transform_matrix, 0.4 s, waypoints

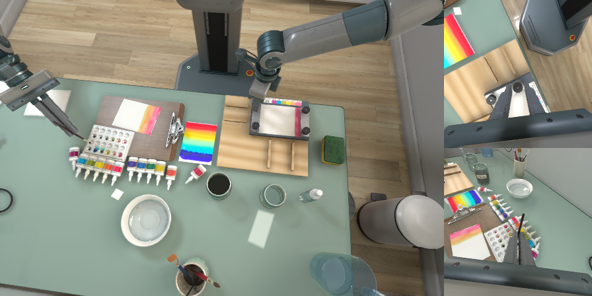R 652 -340 141, 48 48 -73, 71 -70 0, 5. L 449 215 56, 0 0 -100, -95 30 0, 32. Base. Camera 863 145 770, -31 -5 -95, -12 99 -1
right matrix: 0.514 0.711 0.480 0.652 0.522 -0.703 0.483 -0.340 0.681 0.002 -0.732 0.141; gripper: 0.005
left matrix: -0.302 -0.953 -0.001 0.449 -0.953 0.302 0.002 0.215 -0.001 0.001 -1.000 0.056; gripper: 0.032
base: 0.000 0.000 0.000

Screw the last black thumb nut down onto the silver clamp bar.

right matrix: 0.514 0.711 0.480 0.653 0.522 -0.703 0.483 -0.340 0.681 0.003 -0.733 0.141; gripper: 0.000
left matrix: -0.654 -0.757 -0.001 0.449 -0.757 0.654 0.002 0.215 -0.001 0.002 -1.000 0.055; gripper: 0.018
